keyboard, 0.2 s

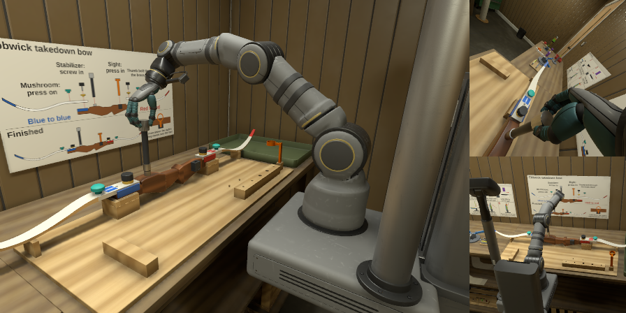R -254 140 754, 0 100 0, -71 0 -71, 23, tips 14 21 105, 20 56 105, 5 57 105. Base. Camera 388, 1 29 96, 100 -3 0

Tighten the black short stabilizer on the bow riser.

> e6 x15
